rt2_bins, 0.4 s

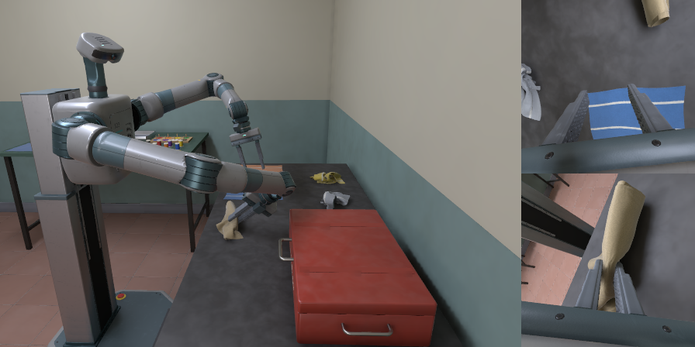R 534 -56 38, -70 27 -66, 71 26 -65, 19. L 599 197 161, 26 -11 -96, -97 0 -26, 65. Base. Camera 685 -1274 625, -4 95 -31, 100 4 -1

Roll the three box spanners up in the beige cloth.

0 126 128 127 127 128 128 220 128 128 128 128 128 128 126 128 128 128
